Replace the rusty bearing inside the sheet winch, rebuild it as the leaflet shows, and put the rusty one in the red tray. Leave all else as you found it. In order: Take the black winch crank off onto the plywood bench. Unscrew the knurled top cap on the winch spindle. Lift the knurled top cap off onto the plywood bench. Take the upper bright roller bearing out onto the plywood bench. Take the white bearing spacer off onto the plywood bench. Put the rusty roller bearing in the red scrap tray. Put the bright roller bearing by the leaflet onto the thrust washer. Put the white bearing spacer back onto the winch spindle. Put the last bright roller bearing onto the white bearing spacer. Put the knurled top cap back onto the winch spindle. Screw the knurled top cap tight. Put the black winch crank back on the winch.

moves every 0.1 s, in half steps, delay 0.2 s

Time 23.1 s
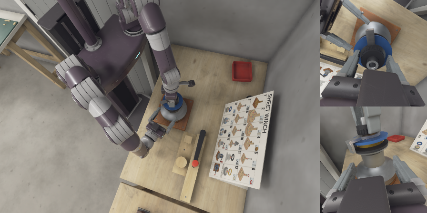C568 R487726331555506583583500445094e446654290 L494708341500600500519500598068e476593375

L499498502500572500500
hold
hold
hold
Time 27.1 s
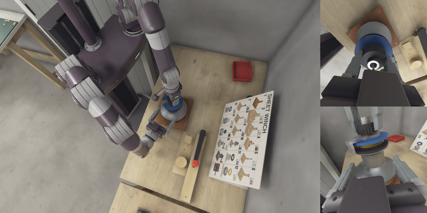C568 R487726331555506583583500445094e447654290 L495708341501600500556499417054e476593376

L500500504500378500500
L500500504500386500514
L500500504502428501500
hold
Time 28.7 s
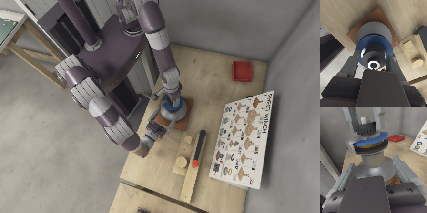C568 R487726331555506583583500445094e447654290 L494708341500600500533500406068e476593376

L499498502500620500500
L499498502500620500500
L499498502500622500500
L500500504500622500500
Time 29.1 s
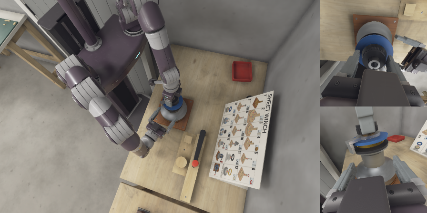C568 R487726331555506583583500445094e447654290 L495708341501600500448500415068e475593376

L500500504502620501500
L499498502502620501500
L499498502499620502500
L499498502499620502500
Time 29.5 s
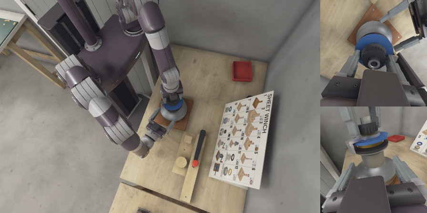C568 R487726331555506583583500445094e447654290 L495708342500600500401500487068e476593376

L500498504500620500500
L499498502498620499500
L499498502497620501500
L499498502500622500500
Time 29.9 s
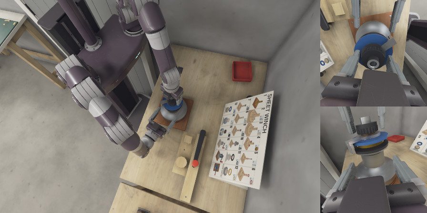C568 R487726331555506583583500445094e447654290 L495708341500600500427500569068e476593376

L500498504500622500500
L500498504500620500500
L499498502500620500500
L499498502499612502500
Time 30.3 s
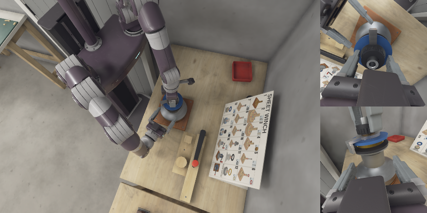C568 R487726331555506583583500445094e447654290 L494708341500600500508500600068e476593376

L499500502499570502500
L500500504500526500500
hold
hold
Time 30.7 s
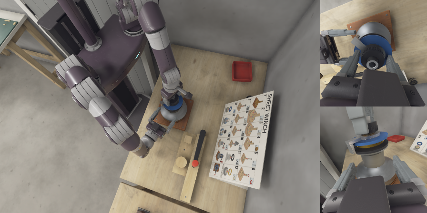C568 R487726331555506583583500445094e447654290 L495708341500600500573500568068e476593376

L499498502498500499460
L499498502498500499460
L499498502500500500460
L501498505500498500490
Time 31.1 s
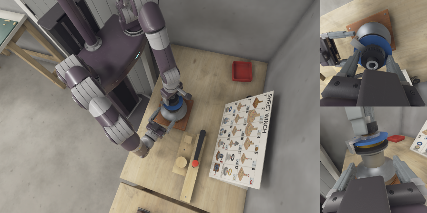C568 R487726331555506583583500445094e447654290 L495708341500600500575500567057e476593376

L500498504500490500490
L500498504500450500490
L500498504500406500500
L500498504500384500500
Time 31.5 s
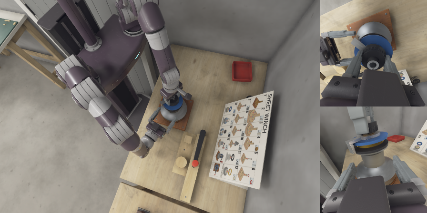C568 R487726331555506583583500445094e447654290 L494708341500600500573500568054e476593376

L500498504500380500500
L500498504500378500500
L500498504500378500500
L500498504500378500500
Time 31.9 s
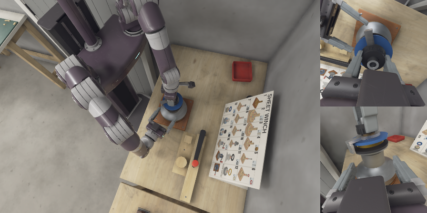C568 R487726331555506583583500445094e447654290 L494708341500600500505500600053e476593377

L500498504500378500500
L500498504500380500500
L500498504500380500500
L500498504502380501500
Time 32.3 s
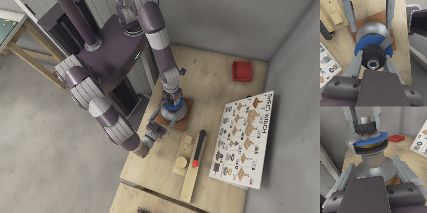C568 R487726331555506583583500445094e447654290 L494708341500600499425500566053e476593377

L500498504502380501500
L500498504500380500500
L500498504500378500500
L501498505500378500500
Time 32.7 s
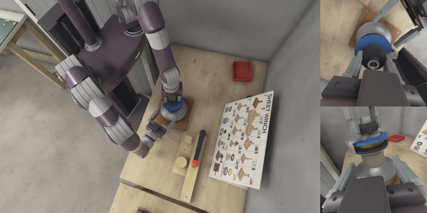C568 R487726331555506583583500445094e447654290 L494708341500600499401500484053e476593377

L501498505500380500500
L501498505500380500500
L501498505500380500500
L501498505500380500500
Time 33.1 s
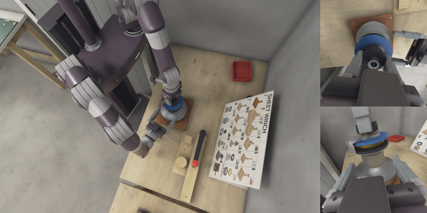C568 R487726331555506583583500445094e447654290 L494707341500600499450499413053e476593377

L501498505500378500500
L501498505500378500500
L501498505500380500500
L501498505500380500500
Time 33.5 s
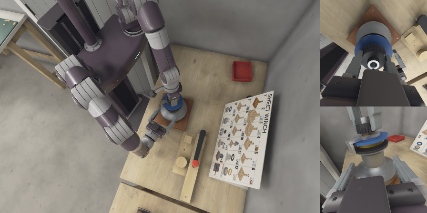C568 R487726331555506583583500445094e447654290 L494707341500600499536499407053e475593377

L501498505502378501500
L501498505502378501500
L500498504500388500514
L500498504500430500500
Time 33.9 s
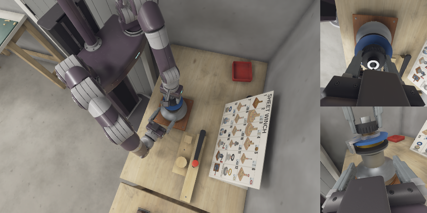C568 R487726331555506583583500445094e447654290 L494707341500600499595500470053e475593377

L500498504500474500500
hold
L499498502500508500500
L499498502500550500500
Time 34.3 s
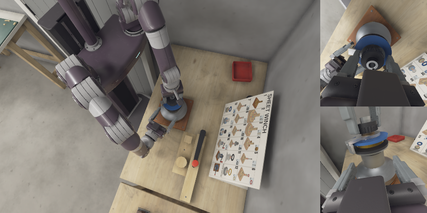C568 R487726331555506583583500445094e447654290 L495707342500600500597500523067e475593377

L499500502500594500500
L499500502500616500500
L499498502500620500500
L499498502498620499500
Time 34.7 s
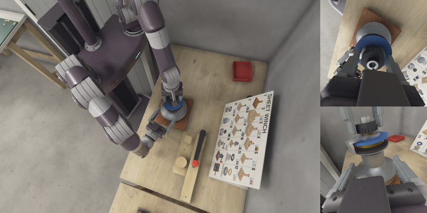C568 R487726331555506583583500445094e447654290 L495707341500600500599500489067e475593377

L499498502498620499500
L500498504500620500500
L500498504500622500500
L499498502500620500500
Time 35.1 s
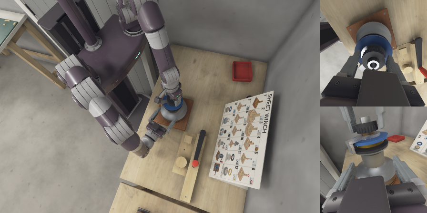C568 R487726331555506583583500445094e447654290 L495707341501600499554499416067e475593377

L499498502500620500500
L499498502500620500500
R501498505 L498498503500620500500
R509498517 L498498503500620500500
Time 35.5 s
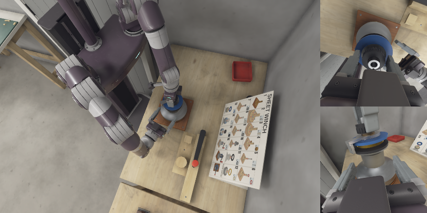C568 R487726331555506583583500445094e447654290 L495707341501600499469499405067e475593377

R515498530 L500500504500612500460
R522500541 L501500503500572500460
R528500547 L501498503500518500460
R528500547 L501498503500454500490
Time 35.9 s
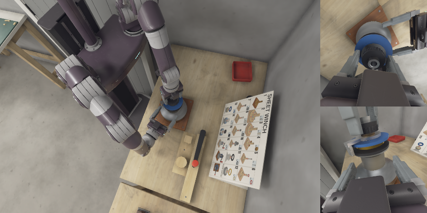C568 R488726334555506583583500445094e449654292 L494707341500600499407500462056e475593377

R524498542 L501498503500406500490
R521498536 L501498503500382500490
R516498528 L501496503500378500500
R509500517 L501496503500378500500
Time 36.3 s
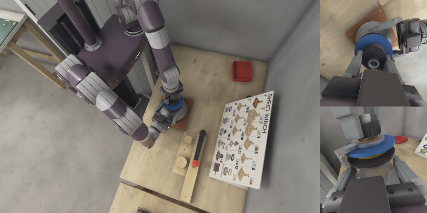C568 R494727343555506583583500445094e455654299 L494707341500600499418499443054e475593377

R501500505500500500460 L502496504500376500500
R499498502500500500460 L502496504500376500500
R499498502500500500460 L502496504500378500500
R501498503498500499490 L502496504500378500500
